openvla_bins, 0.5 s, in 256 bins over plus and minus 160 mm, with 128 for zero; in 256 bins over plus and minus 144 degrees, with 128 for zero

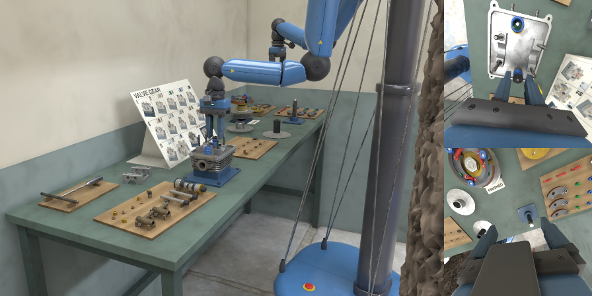R 285 -396 2008, 0 95 30, 60 -24 76, 94. L -23 -47 1330, 0 96 30, -90 -12 41, 30. Base. Camera 484, 0 -95 -30

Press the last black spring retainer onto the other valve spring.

128 128 128 128 128 128 255 130 102 123 128 128 128 82 128 128 128
